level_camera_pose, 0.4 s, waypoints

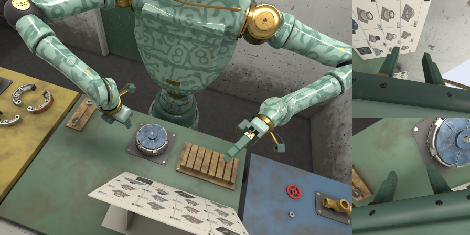R -135 690 413, 11 98 15, 87 -2 -49, 56. L 208 547 234, -74 17 -65, -12 -99 -12, 44. Base. Camera 807, 8 84 54, 99 -10 0
R466672353511598515587498451056 L552637309426517435488401488044 B500500500

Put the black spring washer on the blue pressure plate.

R430677363502600504594499465056 L552637309426517434488401488044
